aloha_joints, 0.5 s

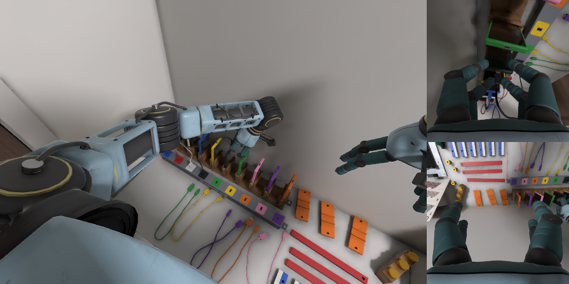R joints 94 36 -80 102 -84 101 157, 453 -110 427, 0 0 -100, 0 100 0, 112, tips 19 -66 131, 19 66 131, -19 66 131, -19 -66 131. L joints 59 24 -71 65 48 -97 52, 544 235 176, -4 34 -94, -97 -24 -4, 29, tips 19 23 131, 19 -22 131, -19 -12 132, -19 12 131. Torso joints 878. Base. Camera 118 43 772, 52 36 -78, 57 -82 0
[1.022, 0.421, -1.238, 1.133, 0.832, -1.687, 0.912, 0.26, 0.019, 0.023, 0.131, 0.019, -0.022, 0.131, -0.019, -0.012, 0.132, -0.019, 0.012, 0.131, 1.642, 0.625, -1.402, 1.784, -1.471, 1.764, 2.745, 1.00, 0.019, -0.066, 0.131, 0.019, 0.066, 0.131, -0.019, 0.066, 0.131, -0.019, -0.066, 0.131, 0.878, 0.000, 0.000, 0.000]

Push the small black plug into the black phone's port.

[1.017, 0.424, -1.239, 1.131, 0.829, -1.680, 0.909, 0.26, 0.019, 0.023, 0.131, 0.019, -0.023, 0.131, -0.019, 0.000, 0.127, -0.019, 0.000, 0.127, 1.642, 0.625, -1.402, 1.784, -1.471, 1.764, 2.745, 1.00, 0.019, -0.066, 0.131, 0.019, 0.066, 0.131, -0.019, 0.066, 0.131, -0.019, -0.066, 0.131, 0.878, 0.000, 0.000, 0.000]
